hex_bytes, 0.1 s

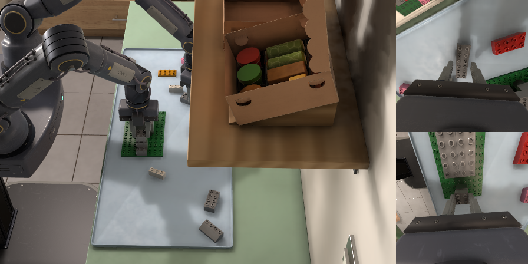R -178 1372 1304, -1 100 0, 100 1 -2, 30. L -15 1407 1507, 0 100 0, -48 0 -88, 42. Base. Camera 1449, 0 72 69, 100 1 0

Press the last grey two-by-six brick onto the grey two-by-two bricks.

8037F8809800800800FFF8078048318008008009D1800800800
